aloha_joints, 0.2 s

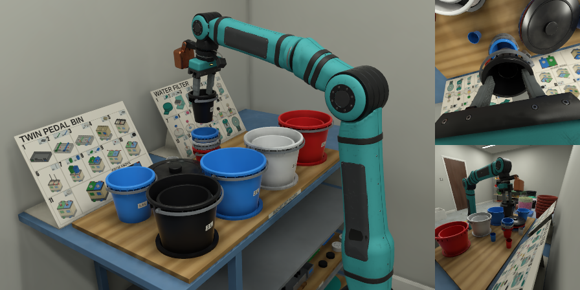R joints 12 3 80 1 88 -8, 699 -128 309, 18 -1 -98, 7 100 0, 55. Camera -248 1043 722, 56 -74 -37, -80 -59 -4
[0.206, 0.044, 1.388, 0.023, 1.531, -0.137, 0.50]

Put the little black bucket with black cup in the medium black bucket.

[0.161, 0.019, 1.357, 0.011, 1.587, -0.065, 0.53]
